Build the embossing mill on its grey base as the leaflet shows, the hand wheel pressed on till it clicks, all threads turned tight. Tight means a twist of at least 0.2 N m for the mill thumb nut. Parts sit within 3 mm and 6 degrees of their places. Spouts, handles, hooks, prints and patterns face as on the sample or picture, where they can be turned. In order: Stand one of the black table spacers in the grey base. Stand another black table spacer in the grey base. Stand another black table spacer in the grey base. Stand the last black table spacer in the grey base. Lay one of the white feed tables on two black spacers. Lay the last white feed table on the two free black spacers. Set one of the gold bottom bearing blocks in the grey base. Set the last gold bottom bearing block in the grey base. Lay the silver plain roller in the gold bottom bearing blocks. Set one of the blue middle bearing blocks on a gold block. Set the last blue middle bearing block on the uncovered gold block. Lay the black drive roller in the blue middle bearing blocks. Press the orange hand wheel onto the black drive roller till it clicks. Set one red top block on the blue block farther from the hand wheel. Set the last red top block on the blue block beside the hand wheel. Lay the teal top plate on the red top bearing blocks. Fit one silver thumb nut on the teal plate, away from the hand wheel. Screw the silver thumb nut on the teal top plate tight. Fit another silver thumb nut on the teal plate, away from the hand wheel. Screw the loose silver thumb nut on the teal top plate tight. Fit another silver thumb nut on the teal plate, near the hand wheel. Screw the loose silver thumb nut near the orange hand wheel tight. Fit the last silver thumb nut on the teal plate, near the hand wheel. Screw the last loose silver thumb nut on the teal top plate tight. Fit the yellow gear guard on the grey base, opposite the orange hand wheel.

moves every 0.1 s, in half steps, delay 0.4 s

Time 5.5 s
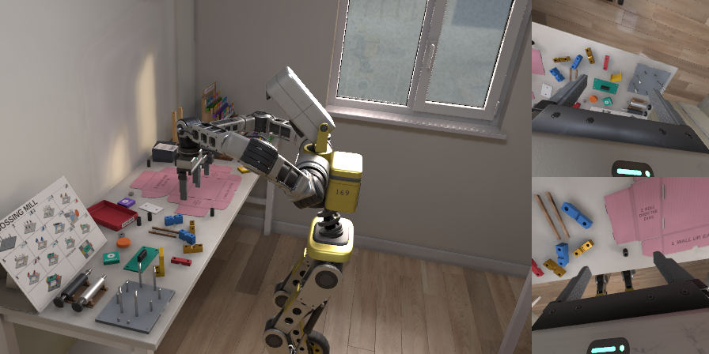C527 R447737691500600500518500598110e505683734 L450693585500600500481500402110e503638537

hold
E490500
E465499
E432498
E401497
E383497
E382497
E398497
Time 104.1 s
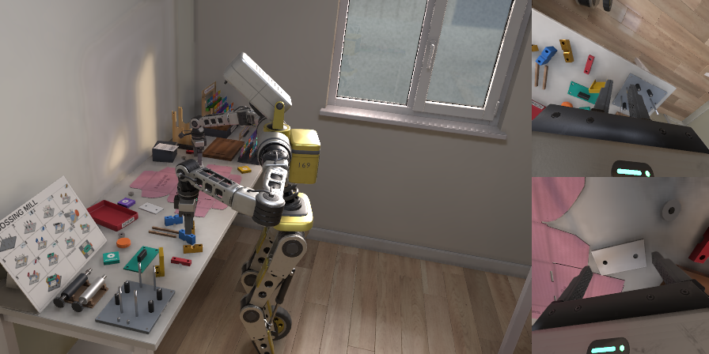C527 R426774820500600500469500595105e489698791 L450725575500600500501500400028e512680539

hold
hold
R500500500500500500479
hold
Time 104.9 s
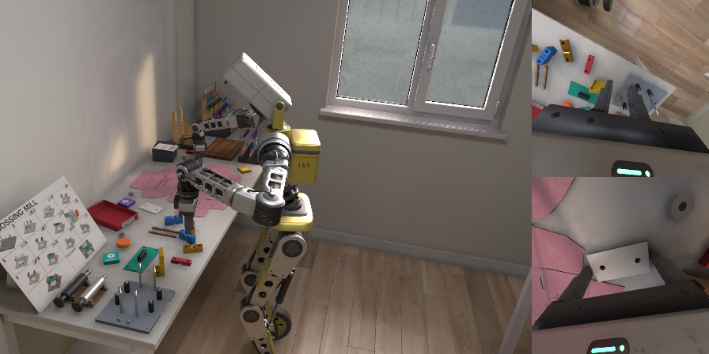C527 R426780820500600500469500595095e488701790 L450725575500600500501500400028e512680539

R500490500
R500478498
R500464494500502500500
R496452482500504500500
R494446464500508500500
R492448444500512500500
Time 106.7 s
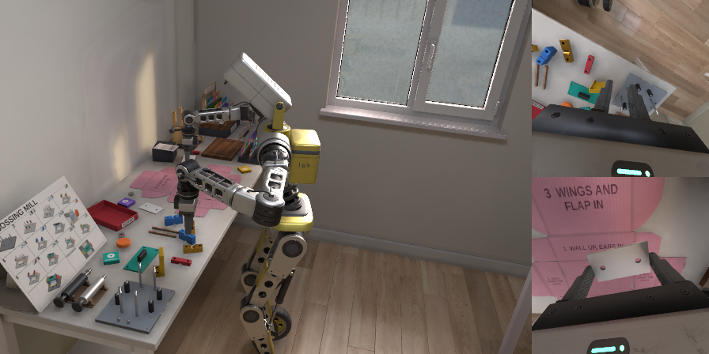C527 R419752773500600500503500600095e488694792 L450725575500600500501500400028e512680539

R488470416500518500500e452502468
R490476430500516500500e458498470
R494484450498512500500
R496490470498506500500
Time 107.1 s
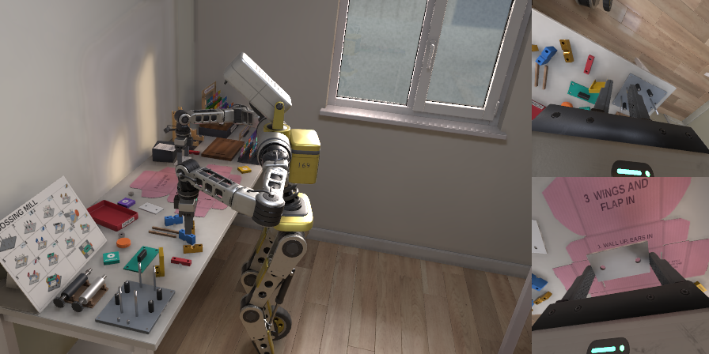C527 R416745751500600500519500598095e477696785 L450725575500600500501500400028e512680539

R498496486500502500500
hold
hold
hold
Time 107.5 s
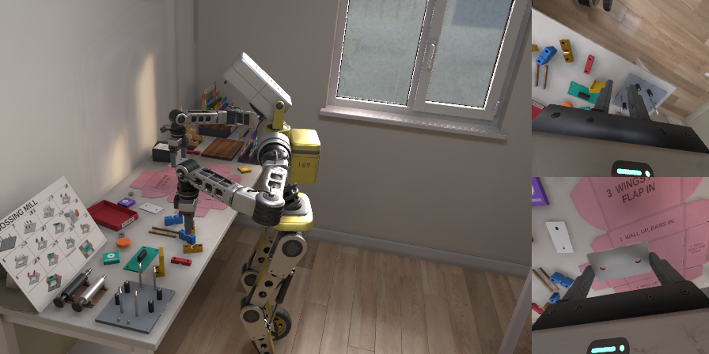C527 R414740738500600500528500596095e471696781 L450725575500600500501500400028e512679539

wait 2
B500500504
B500500511
R500498500 B500500519
B500500527
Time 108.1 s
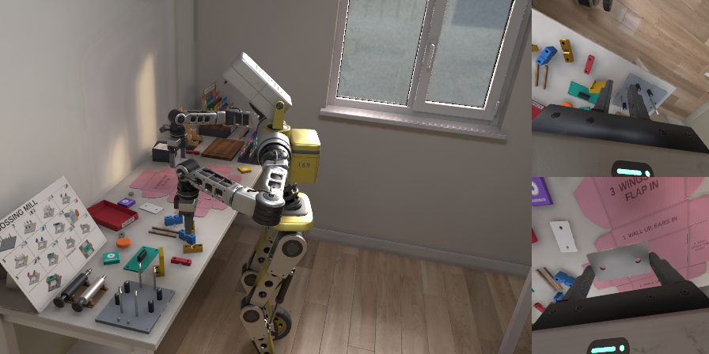C527 R414740736500600500529500596095e470696780 L450725575500600500501500400028e512679539

R498500498 B500500534
B500500541
L502500498500498500500 B500500548
B500500554
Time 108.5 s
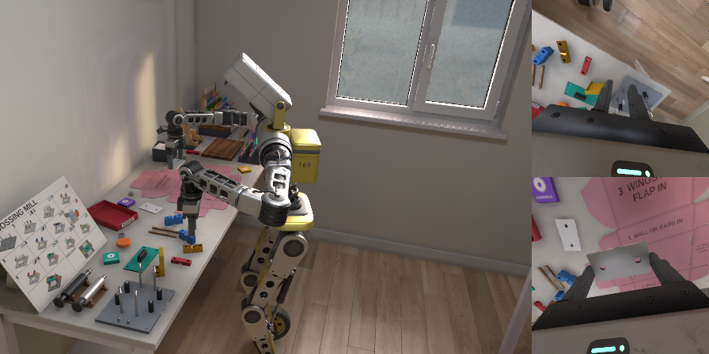C527 R411739731500600500525500597095e467696778 L454725571500600500505500400028e516679538

R500498498 B500500559
B500500565
B500500569
B500500573
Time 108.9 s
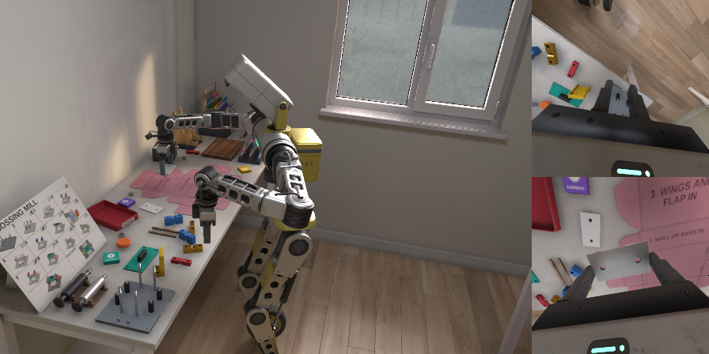C527 R403740712500600500510500600095e449696766 L471725561500600500522500402028e539679538

B500500576
B500500579
B500500580
B500500581
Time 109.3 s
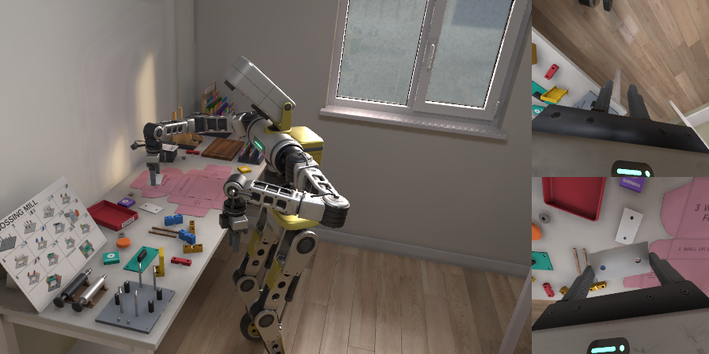C527 R397739684500600500489500599095e431696746 L495725550500600500542500409028e566679543

B500500581
B500500581
B500500579
B500500577
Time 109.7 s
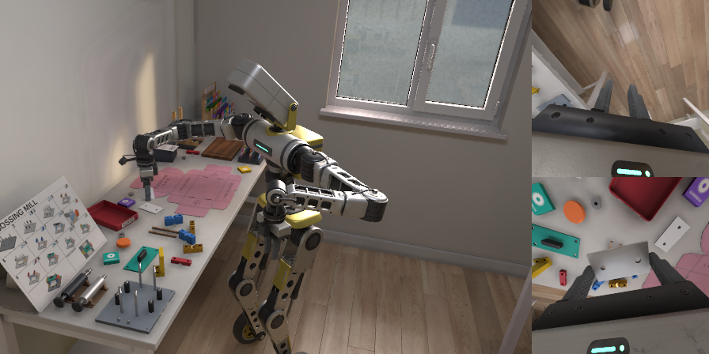C527 R397739650500600500464500593095e415696719 L525725545500600500563500422028e596679555

B500500574
B500500570
B500500566
B500500562
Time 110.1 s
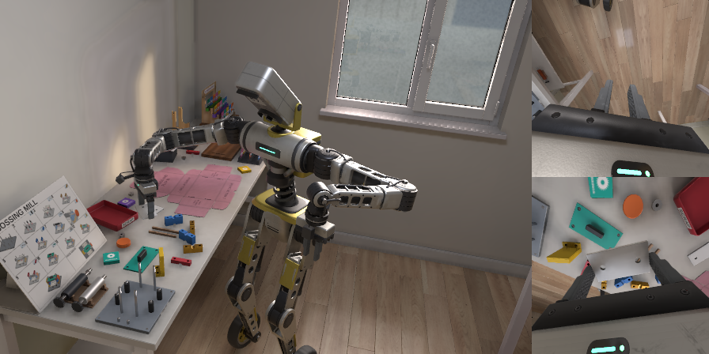C527 R406739618500600500443500582095e406696689 L556725548500600500580500440028e622679575

B500500556
B500500550
B500500543
B500500536
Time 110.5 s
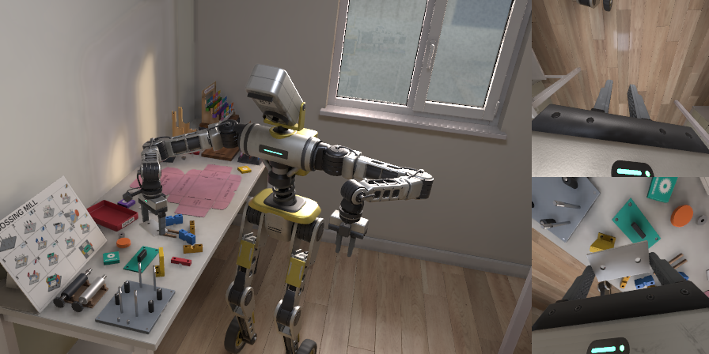C527 R419739593500600500427500568095e404696663 L580725556500600500591500458028e639679596

R499500503 B500500529
B500500522
L498500499 B500500514
R498500501 B500500506
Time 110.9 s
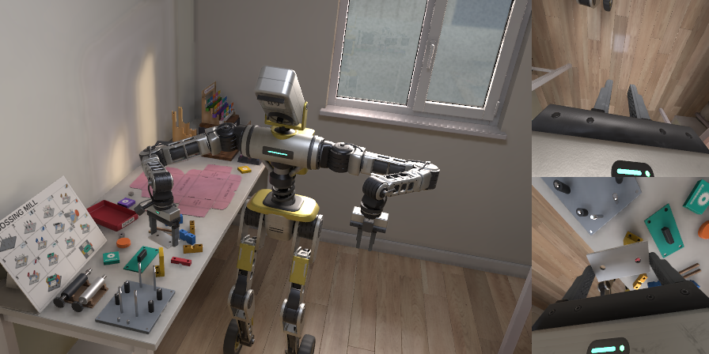C527 R430739579500600500418500558095e406696646 L595725563500600500596500471028e648679611

B505500501
B516500500
B530500500
B542500500
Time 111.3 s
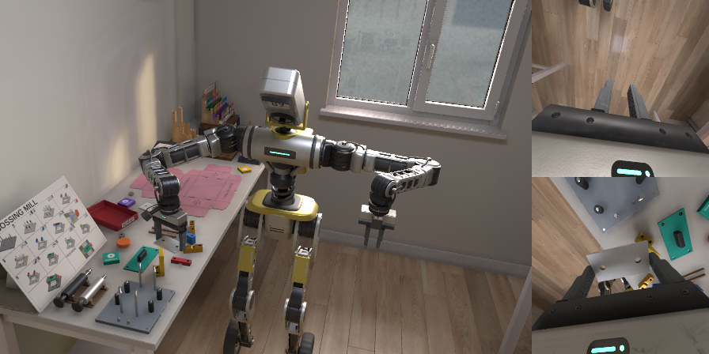C527 R435739575500600500416500554095e407696640 L600725566500600500597500475028e651679617

B552500500
B558500500
B560500500
B559500500
